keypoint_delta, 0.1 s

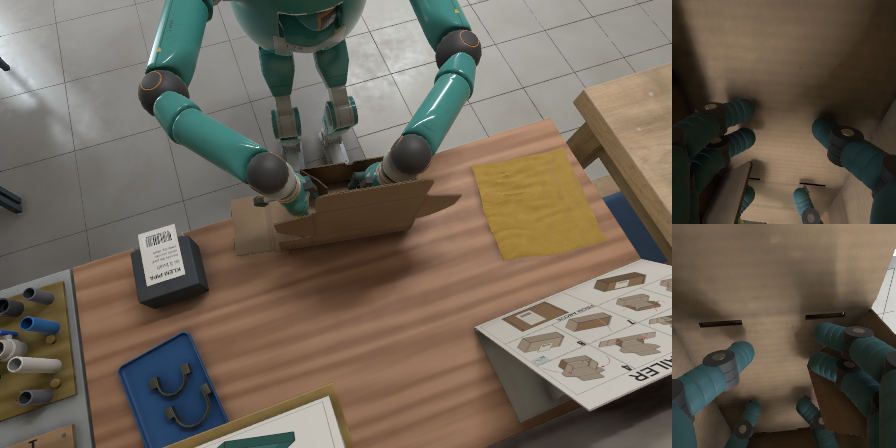R -44 834 360, 28 95 14, -21 -8 97, 40, tips 0 -30 145, 12 29 146, -12 26 147. L 61 844 372, -34 94 0, 17 6 -98, 39, tips 0 29 145, 12 -28 146, -12 -28 147. Base. Camera 1646, 1 93 36, 100 -1 0

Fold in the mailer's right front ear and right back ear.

R455499494513493477515502487t500500500i500500500m500503500 L500515498501501499500499509t500506502i500501501m500500500 B500500500
